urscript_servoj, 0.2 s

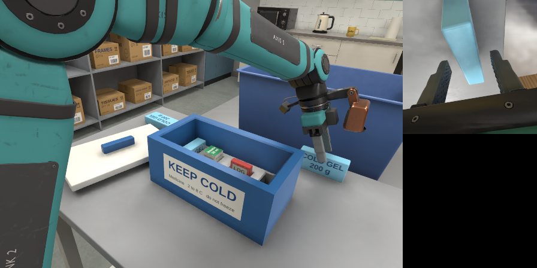R joints 12 13 96 -26 66 84, 767 -242 63, 3 -42 -91, 100 6 0, 54. Camera 134 -327 399, 69 54 -48, 64 -77 4
servoj([0.2093, 0.2313, 1.6763, -0.4597, 1.1487, 1.4713])
rq_move(130)

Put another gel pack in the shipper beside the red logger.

servoj([0.2091, 0.2333, 1.6824, -0.4609, 1.1415, 1.4752])
